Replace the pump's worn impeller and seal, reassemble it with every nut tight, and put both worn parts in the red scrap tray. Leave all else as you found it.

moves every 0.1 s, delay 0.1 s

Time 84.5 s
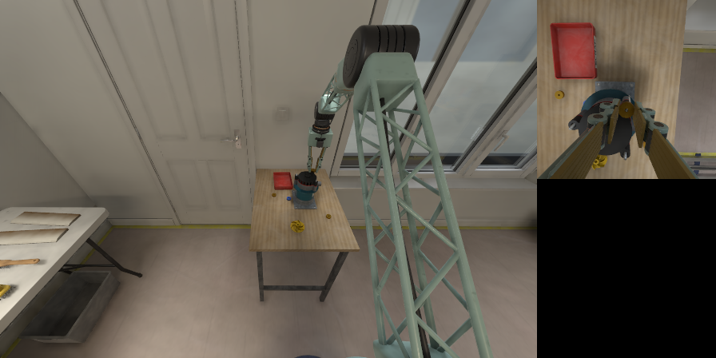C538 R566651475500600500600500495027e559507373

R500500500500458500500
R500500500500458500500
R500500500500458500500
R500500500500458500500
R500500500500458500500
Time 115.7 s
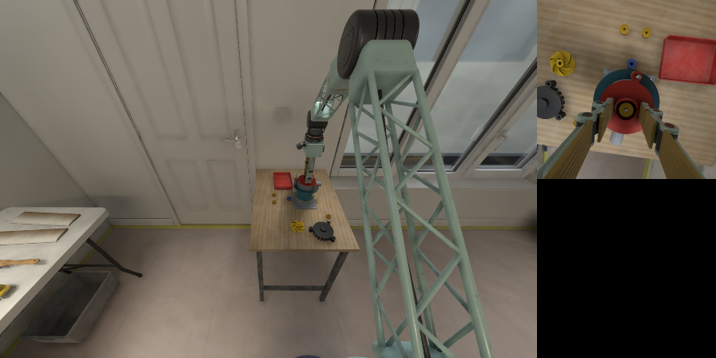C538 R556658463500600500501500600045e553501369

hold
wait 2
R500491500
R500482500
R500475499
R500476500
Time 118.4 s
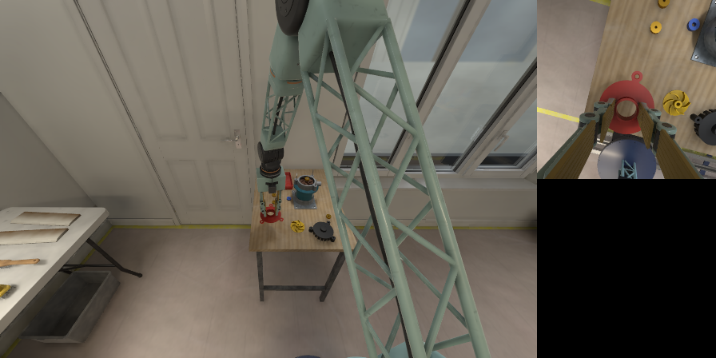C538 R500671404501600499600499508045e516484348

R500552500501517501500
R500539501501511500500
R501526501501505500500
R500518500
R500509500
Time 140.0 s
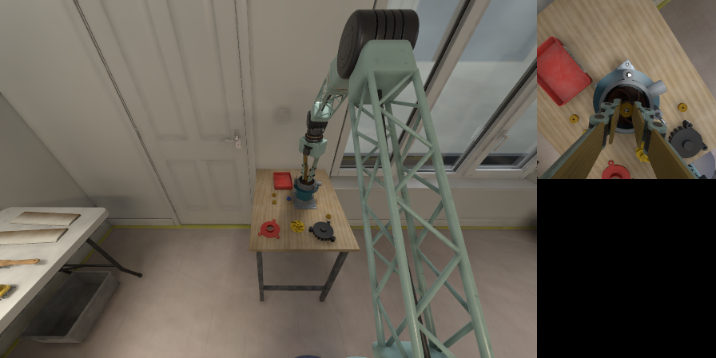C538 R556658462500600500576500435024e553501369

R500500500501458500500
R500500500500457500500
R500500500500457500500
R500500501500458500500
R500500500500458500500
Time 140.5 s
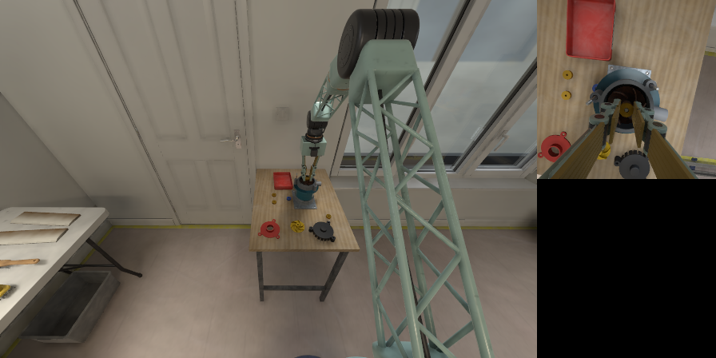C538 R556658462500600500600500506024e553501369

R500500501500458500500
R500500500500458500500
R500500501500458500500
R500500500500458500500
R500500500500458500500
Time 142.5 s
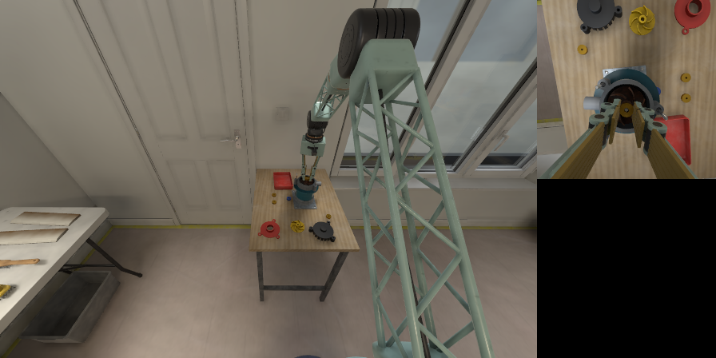C538 R556658462500600500403500524024e553501369

hold
R500500500500500500510
hold
hold
hold
R500500500500508500500
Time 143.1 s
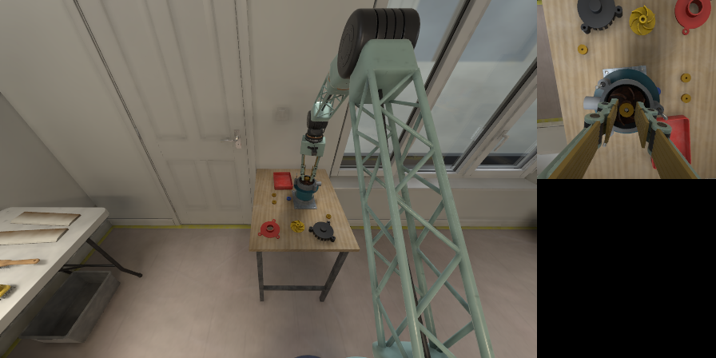C538 R556658462500600500403500523034e553501369

R500500500500524500500
R500500500500537500500
R500500500500542500500
R500500500500542500500
R500500500500542500500
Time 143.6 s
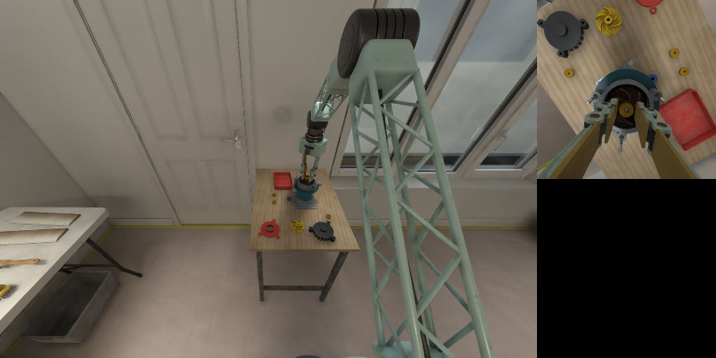C538 R556658462500600500428500569034e553501369

R500500500500542500500
R500500500500543500500
R500500500500542500500
R500500500500542500500
R500500500500542500500
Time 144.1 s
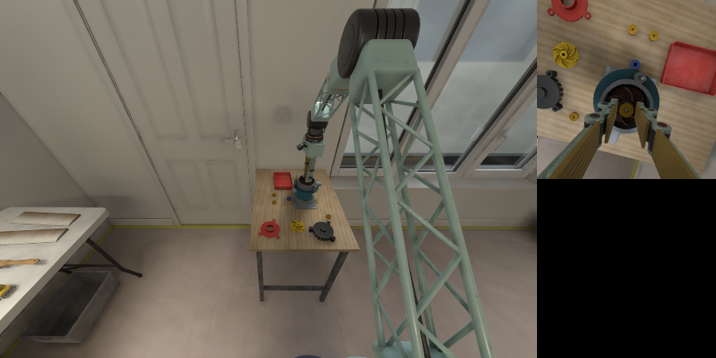C538 R556658462500600500496500600034e553501369

R500500500500542500500
R500500500500542500500
R500500500500542500500
R500500500500542500500
R500500500500542500500
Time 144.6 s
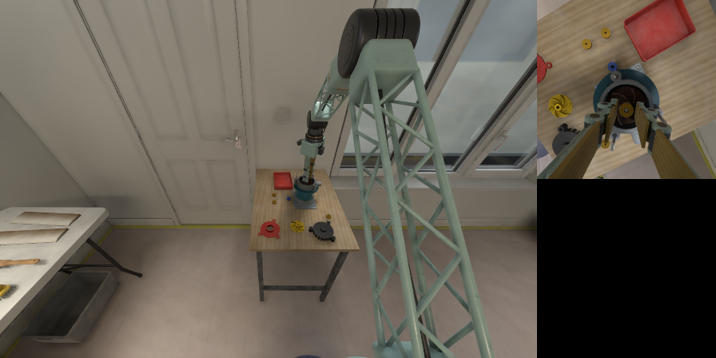C538 R556658462500600500566500575034e553501369

R500500500500542500500
R500500500500542500500
R500500500500543500500
R500500500500543500500
R500500500500542500500
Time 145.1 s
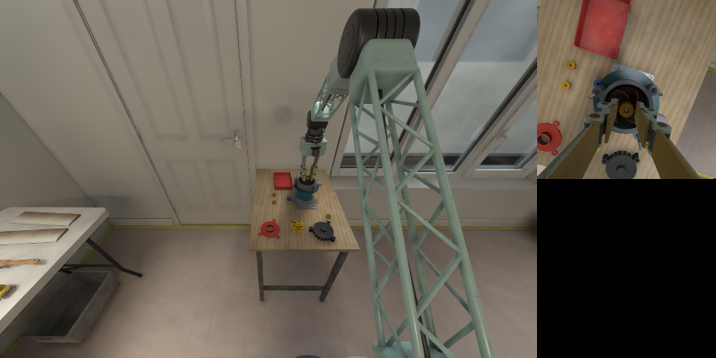C538 R556658462500600500600500508034e553501369

R500500500500542500500
R500500500500542500500
R500500500500542500500
R500500500500542500500
R500500500500542500500
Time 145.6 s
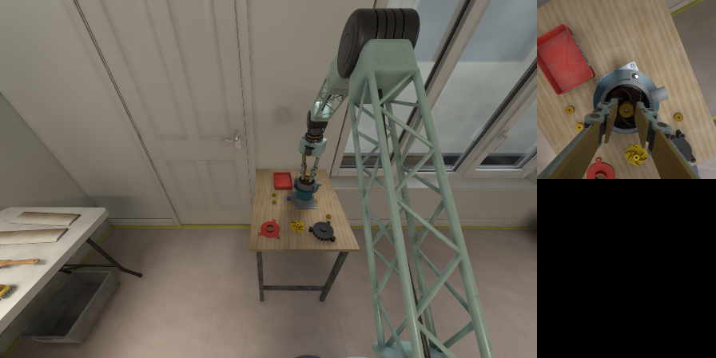C538 R556657462500600500578500437034e553501369

R500500500500542500500
R500500500500542500500
R500500500500543500500
R500500500500543500500
R500500500500542500481
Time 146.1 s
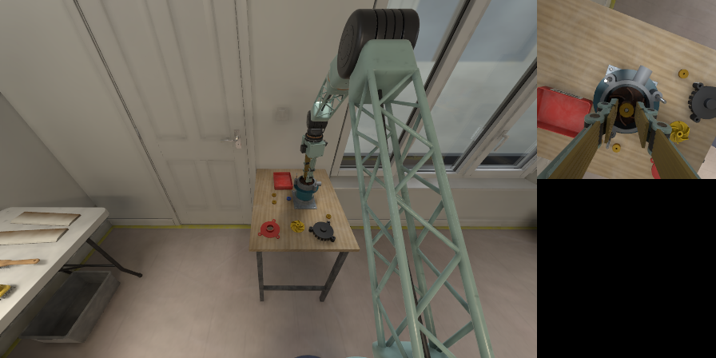C538 R556657462500600500512500401034e553501369

R500500500500531500500
R500500500500515500500
hold
hold
R500500500500489500500
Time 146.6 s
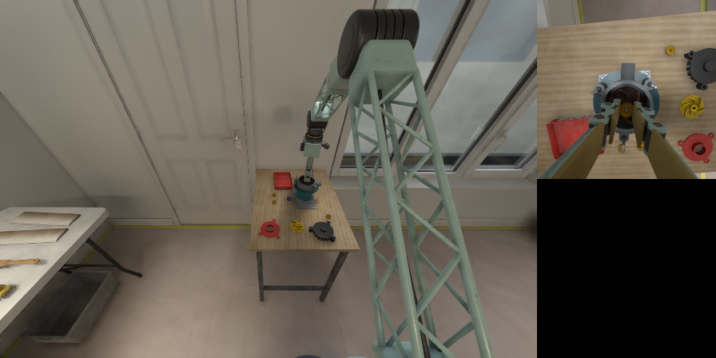C538 R556657462500600500476500403024e553501369

R500500500500473500500
R500500500500461500500
R500500500500458500500
R500500500500457500500
R500500500500457501500
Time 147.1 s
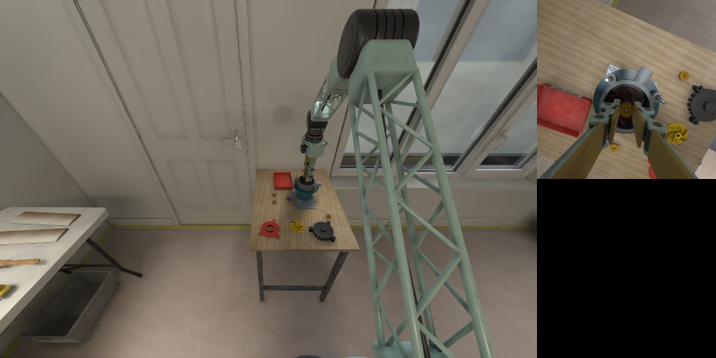C538 R556657462500600500531500405024e553501369

R500500500500458501500
R500500500500458500500
R500500500500458500500
R500500500500458500500
R500500500500458500500
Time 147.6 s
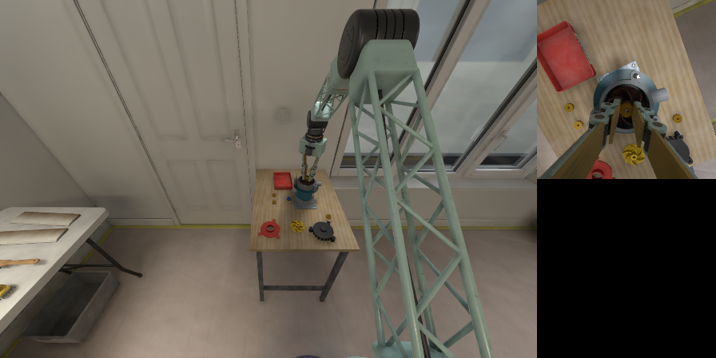C538 R556657462500600500588500453024e553501369

R500500500500457500500
R500500500500457500500
R500500500500458500500
R500500500500458500500
R500499500500458501500
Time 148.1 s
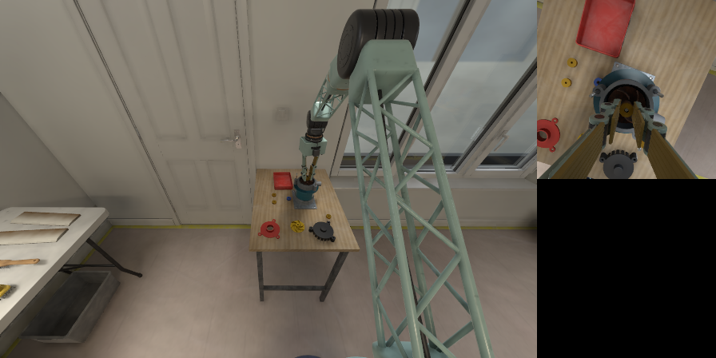C538 R556657462500600500596500527024e553501369

R500499500500458500500
R500499500500458500500
R500499500500457500500
R500499500500457501500
R500499500500458500500
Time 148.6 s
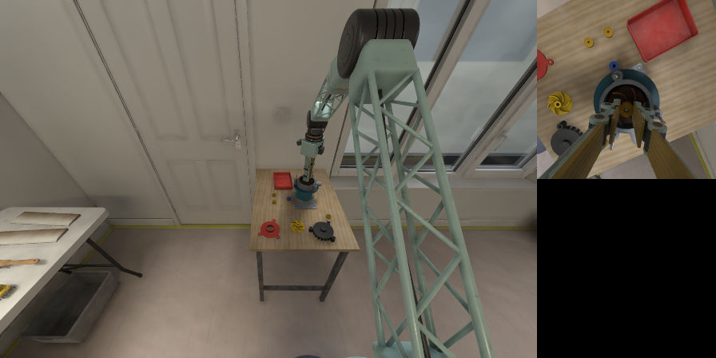C538 R556657462500600500550500586024e553501369

R500499500500458500500
R500499500500458500500
R500499500500458500500
R500499500500458500500
R500499500500457500500
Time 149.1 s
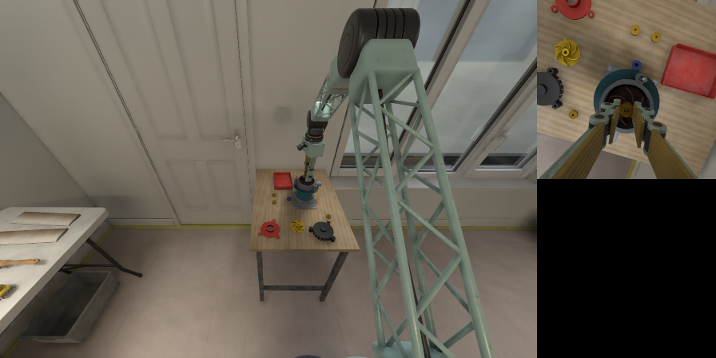C538 R556657462500600500477500597024e553501369

R500499500500457500500
R500499500500458500500
R500500500500458500500
R500500500500460500500
R500498500500473500500
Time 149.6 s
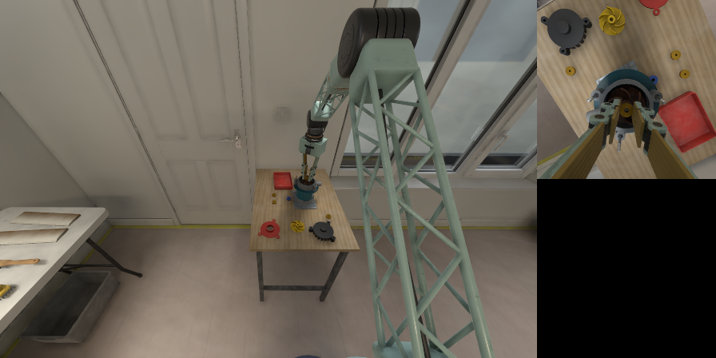C538 R556657462500600500416500554024e553501369

R500496500500489500500
hold
hold
hold
hold
R500491500
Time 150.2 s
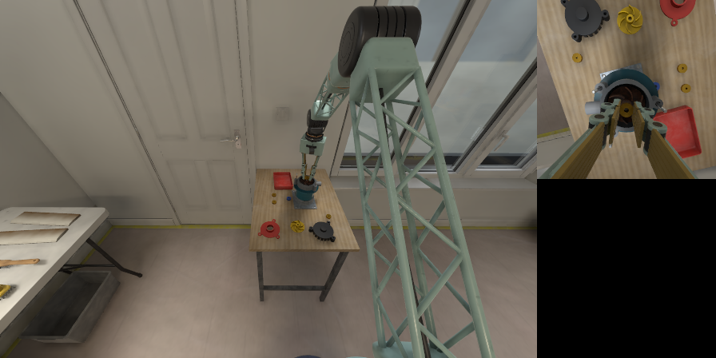C538 R556656462500600500408500539024e553500368

R500482500
R500475500
R498476499499501500500
R489476493499506500500
R476476487500512500500
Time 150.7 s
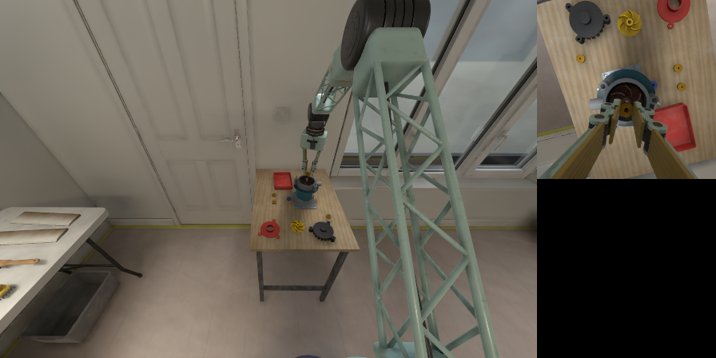C538 R556648462500600500408500540024e553496365

R460483478500516500500
R448494471499518500500
R442503468499519500500
R442506468499519500500
R447516471499521501500
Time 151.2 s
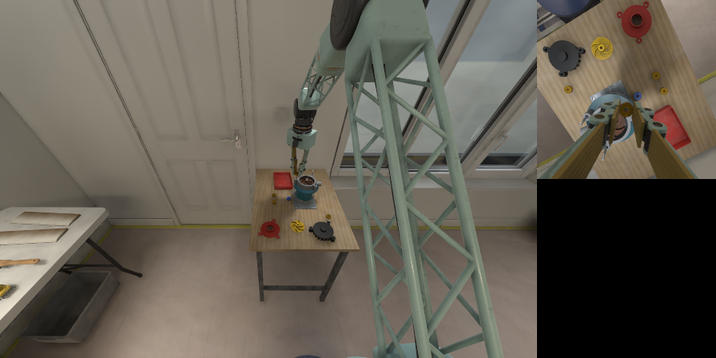C538 R535642451501600501423500564024e541486356

R453530474498523502500
R465547481498523502500
R477557487499522502500
R489565495500520502500
R497566498500519501500
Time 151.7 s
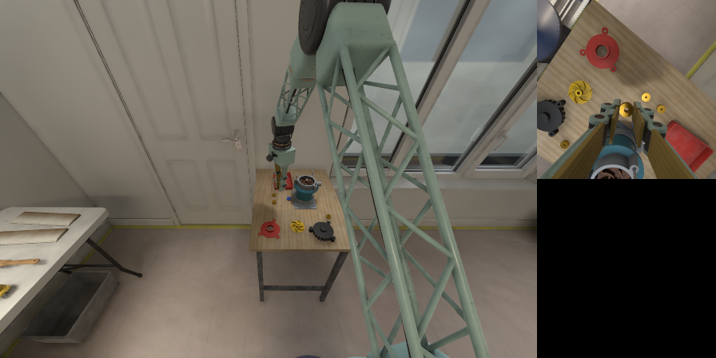C538 R513659439501600500454501589024e528491358

R501565500501518501500
R502562500501517501500
R501551500502512500500
R501539500501508500500
R500526500
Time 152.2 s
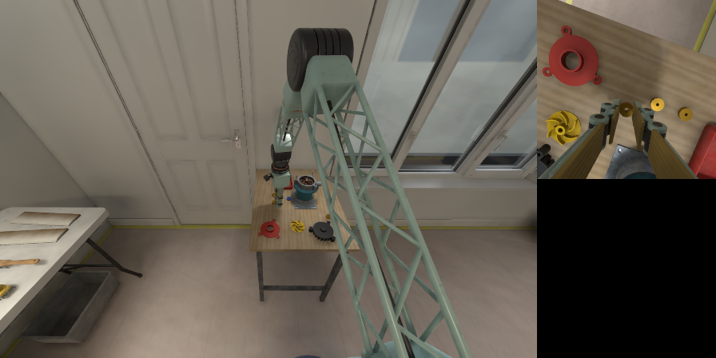C538 R512691439500600499482501598024e525509373

R501518501
R501510500
hold
R500500500
hold
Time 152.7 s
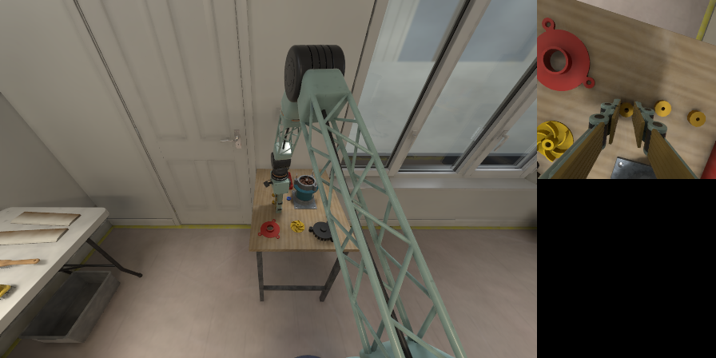C538 R513699439500600500485500599024e524515377

R500500500500500500517
hold
hold
hold
R500498500
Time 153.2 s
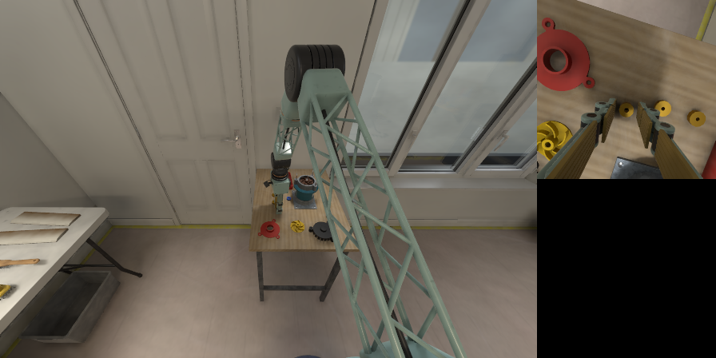C538 R513699439500600500485500599041e524515376

R500486500
R500470500
R500452500
R500442500
R500436500
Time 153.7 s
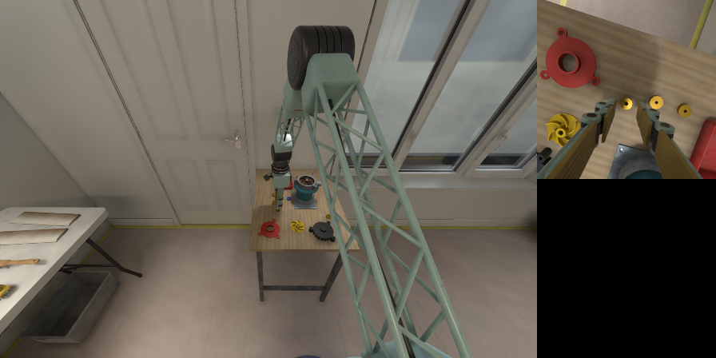C538 R513685439500600501485499599041e525507371

R501435501
R505436503
R511439507499500500493
R524446514
R536456521
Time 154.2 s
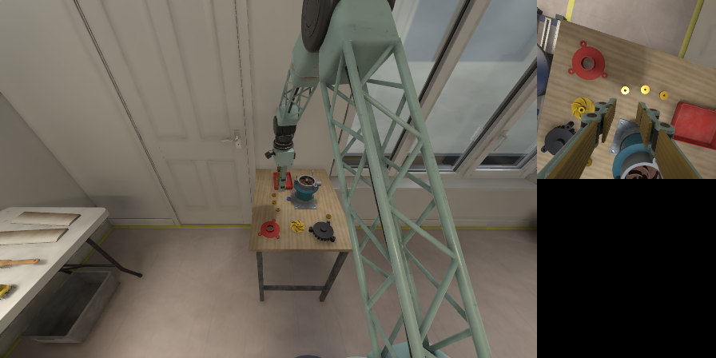C538 R516652441500600501485499599037e529488356

R548472526
R554486530
R557496532
R557502532
R553510529
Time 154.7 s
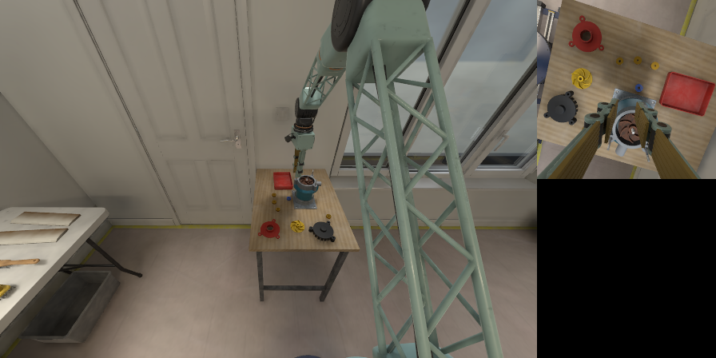C538 R541641454499600499485500599034e544488357

R545519525
R527526516
R511528506
R502519501
R500508500
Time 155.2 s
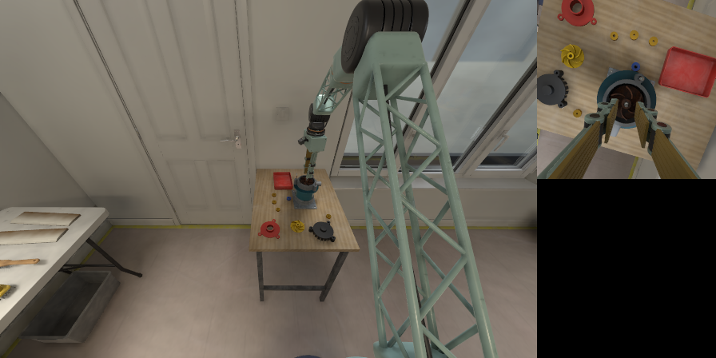C538 R556651462499600499485501599034e554498366

hold
R500500500
hold
hold
R500508500
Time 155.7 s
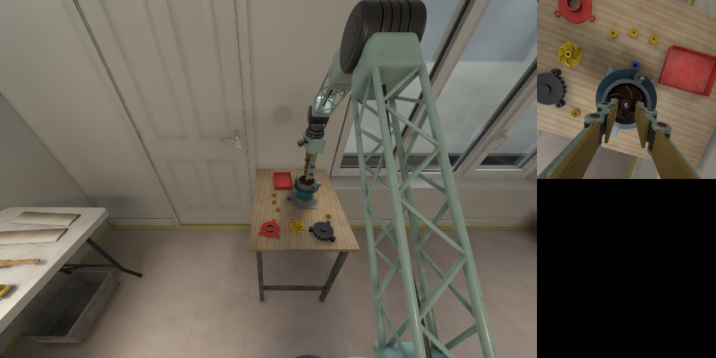C538 R556652463500600500485500599034e553498367

R500515500
R500519500
R500516500500500500496
R500511500
R500507500
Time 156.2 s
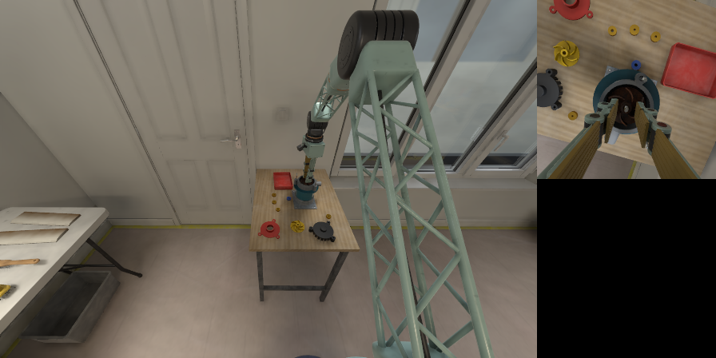C538 R556659463500600500485500599034e553502369

hold
R500502500500500500482
hold
hold
hold
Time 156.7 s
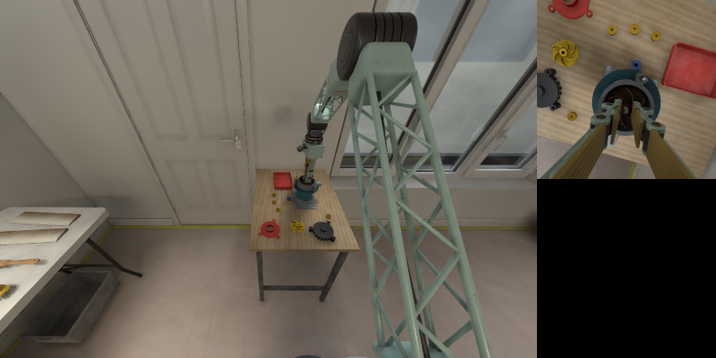C538 R556660463500600500485500599020e553502370

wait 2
R500491500
R500481500
R500473500
R500473500
R500473500
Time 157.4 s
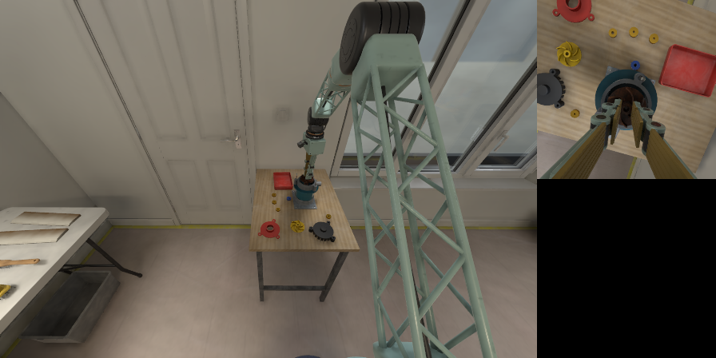C538 R556652463500600501485499599020e553499367

R499472501
R493473511
R486476523
R476485537
R469496548
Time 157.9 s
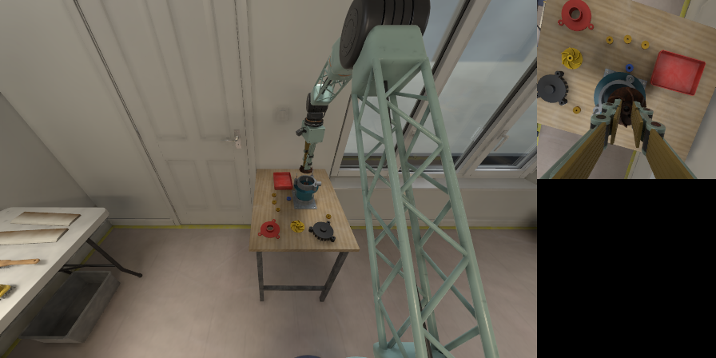C538 R552638469500600500485500599020e552496365

R464503555
R464505555
R465509553
R467516549
R471526544
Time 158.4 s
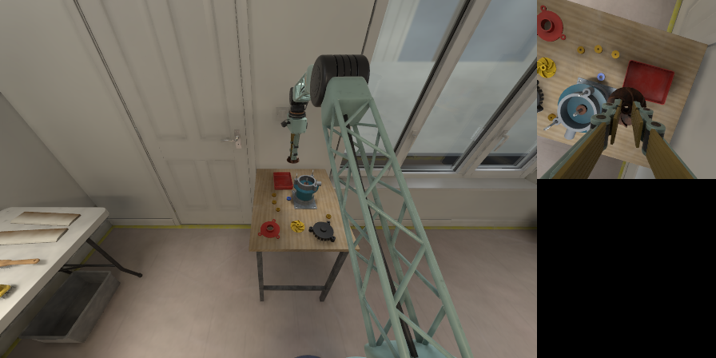C538 R535639495500600498486502599020e542520382

R475536539
R480546532
R484555524
R489562515
R495564508
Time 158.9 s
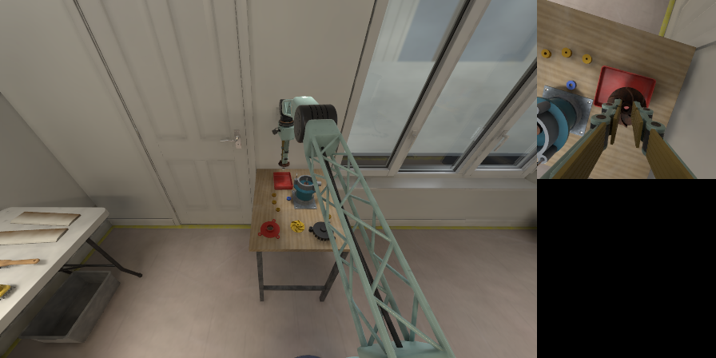C538 R525660511500600498485502599020e535553396

R498556504
R500544502
R500527500
R500512500
R500501500
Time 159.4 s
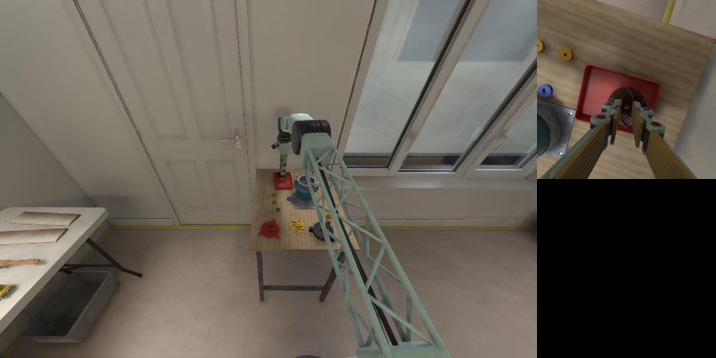C538 R524683512500600499485501599020e535567399

hold
hold
hold
R500510500
R500519500
R500527500
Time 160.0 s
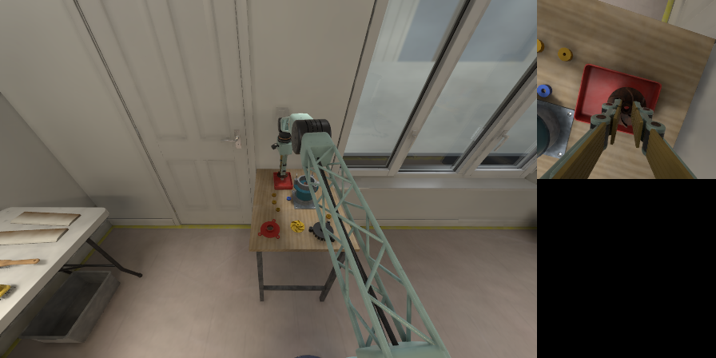C538 R524684513500600500485500599020e535567400

R500524500
R500520500
R500514500
hold
R500511500
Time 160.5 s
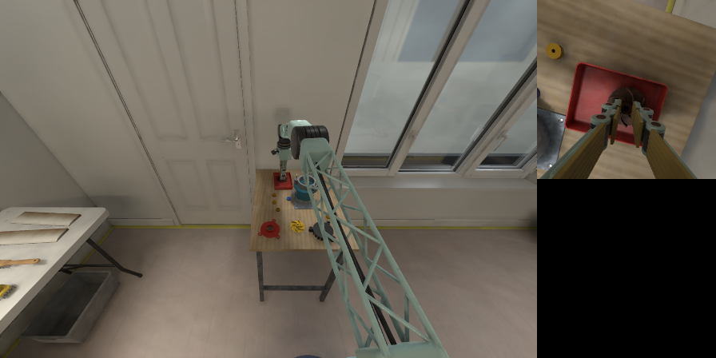C538 R524693513500600501485499599020e534572401

hold
hold
R500501500
R500491499499498500500
R501484497500485500500
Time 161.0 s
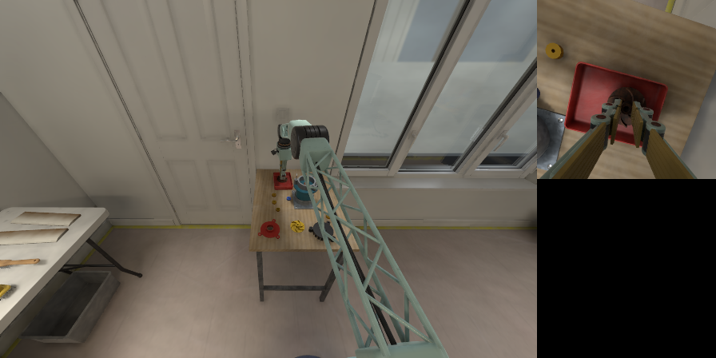C538 R524692513500600500485500599020e534572400

R501481495500471500500
R503488489500463500500
R504496483499461500500
R505498479500461500500
R505499479500461500500
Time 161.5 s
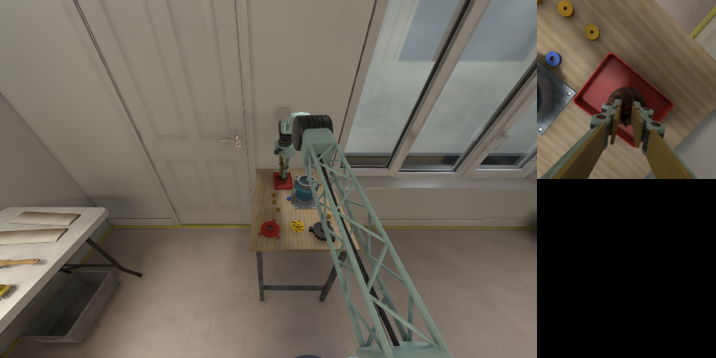C538 R525687508500600500440500580020e535561398

R505500479499462500500
R505500482498466500500
R503500489499479500500
R501500495499492500500
hold
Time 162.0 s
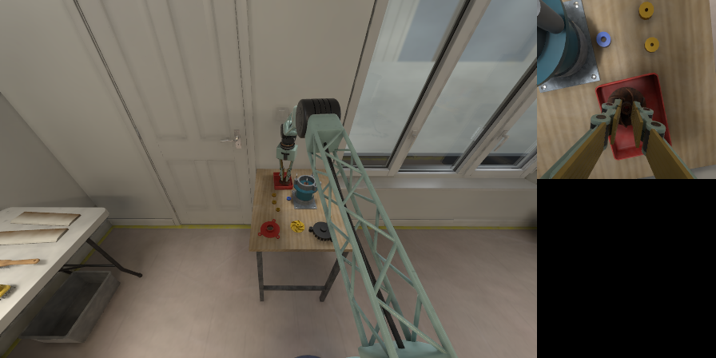C538 R527687499500600501406499533020e536548394

R500500501
hold
hold
R499511500500494500500
R498520500500489500500
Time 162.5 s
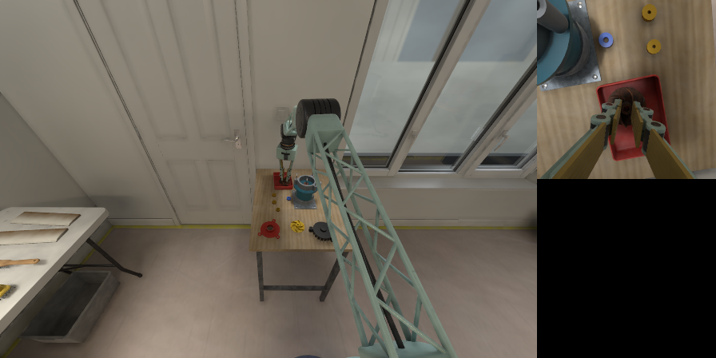C538 R527687499500600500405500532020e536548394

R498524500500489500500
R499516500501494500500
R500506501501497500500
R500502500
hold
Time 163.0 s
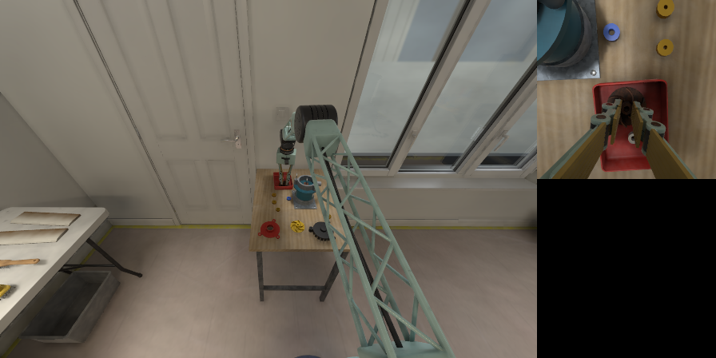C538 R527695499500600500402500518020e536553396

hold
hold
R500501500500500500510
R500501500500500500507
hold
hold
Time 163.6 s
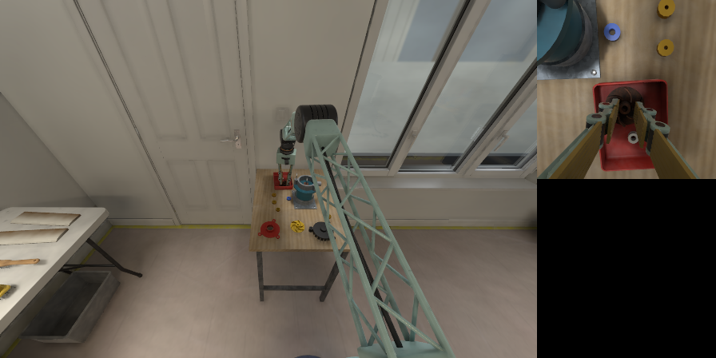C538 R527695499500600500402500518029e536553396

R500499500500500500508
R500490503
R499480509
R496483523
R493495535
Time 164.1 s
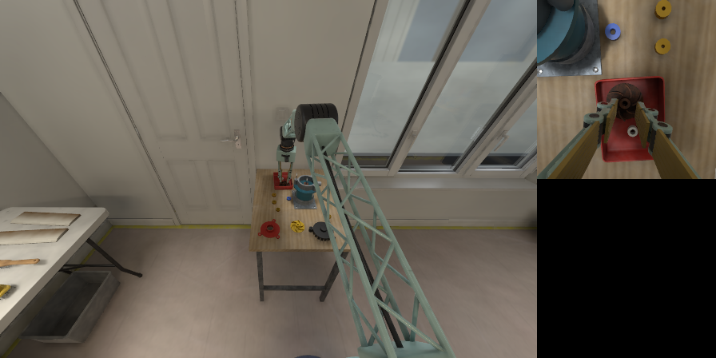C538 R526689501500600500402500518036e536552396

R493507537
R495506530
R497503518
R499503508
hold
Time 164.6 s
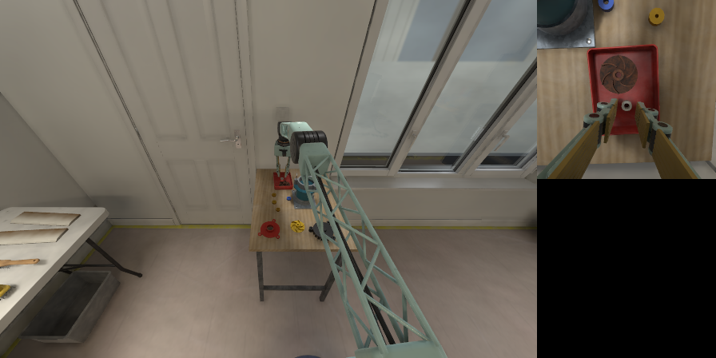C538 R524690515500600499402500518036e534578401

hold
hold
hold
R500506500
R500513500
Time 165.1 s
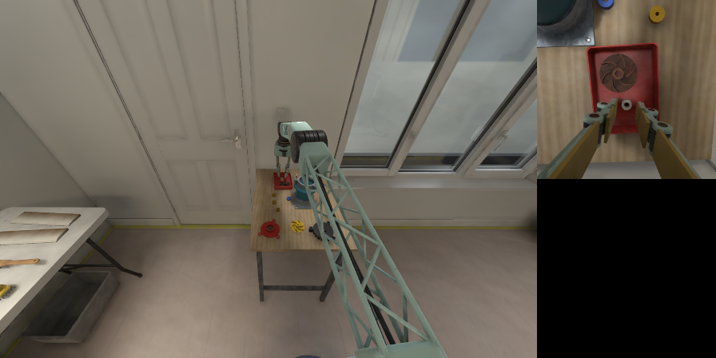C538 R524690515500600500402500518036e534577401

R500517500
R500514500
R500511500
R499508500
R500504500
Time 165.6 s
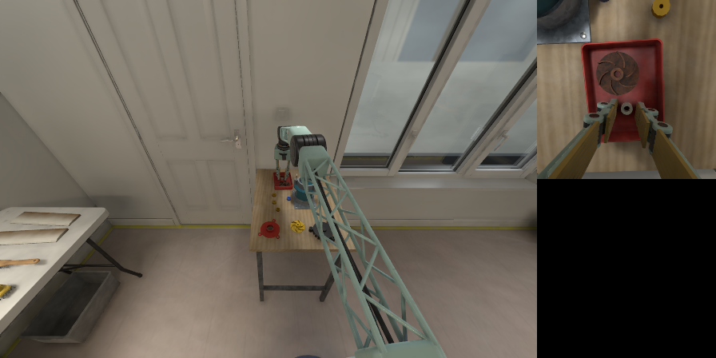C538 R524697515500600500402500518036e534581402

hold
hold
R500500500500500500477
hold
hold
